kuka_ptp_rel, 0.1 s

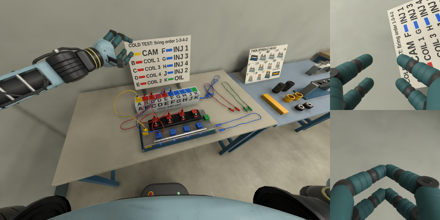R joints 43 71 -2 136 27 -10 105, 394 -170 1545, 51 60 61, -1 -71 71, 0, tips 19 -3 129, 19 6 130, -19 5 130, -19 -5 130. L joints 95 66 -88 119 31 -24 58, 597 134 1270, 85 -52 -11, -4 14 -99, 30, tips 19 23 131, 19 -24 131, -19 -24 131, -19 23 131. Torso joints 767. Base. Head -2 52. Camera 126 -2 1460, 61 -2 -79, -4 -100 0

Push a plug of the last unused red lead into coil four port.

R: PTP_REL {A1 -0.16, A2 0.05, A3 0.22, A4 0.06, A5 0.03, A6 0.00, A7 0.04}
L: PTP_REL {A1 0.01, A2 0.04, A3 0.03, A4 0.10, A5 -0.02, A6 -0.06, A7 0.02}
L: GRIP(30.6)
SET_base({forward 2.7, left -29.7, turn_left 2.99})
